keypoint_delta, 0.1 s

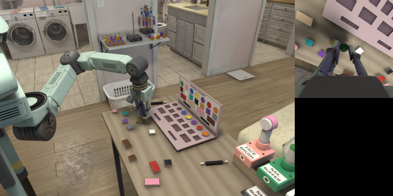R -30 577 819, 8 99 11, 79 0 -62, 26. Base. Camera 1492, -2 52 85, 100 3 0

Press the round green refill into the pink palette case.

R536501537517499494494499503
